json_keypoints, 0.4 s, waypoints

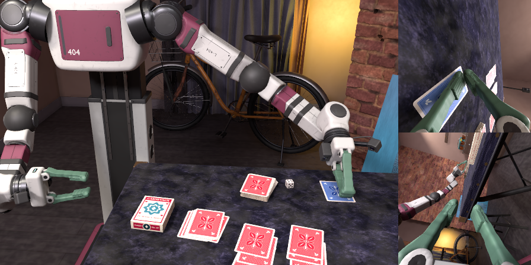R 388 48 8, -18 98 0, 0 0 -100, 26. L 375 664 17, 84 3 -54, 54 2 84, 0. Camera 1128 398 481, -91 -9 -40, -9 100 0
{"right": {"points": [408.8, -70.4, 7.6, 387.6, 47.7, 30.8, 387.6, 47.8, -15.3]}, "left": {"points": [273.6, 660.9, 81.0, 380.2, 664.2, 25.1, 369.5, 663.8, 8.2]}}

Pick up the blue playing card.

{"right": {"points": [408.6, -70.7, 7.7, 387.3, 47.4, 30.9, 387.3, 47.5, -15.2]}, "left": {"points": [233.2, 639.1, 76.8, 339.4, 636.6, 20.0, 328.5, 636.9, 3.2]}}
